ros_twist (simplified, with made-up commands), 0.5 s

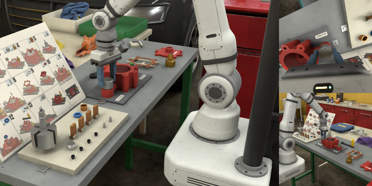R 461 -9 49, 0 0 -100, 25 97 0, 50. Camera -94 989 558, 35 -83 -44, -92 -40 1

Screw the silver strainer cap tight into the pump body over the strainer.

twist: {linear: {x: 0.000, y: -0.001, z: -0.001}, angular: {x: 0.00, y: 0.00, z: -1.99}}
gripper: {position: 0.033}
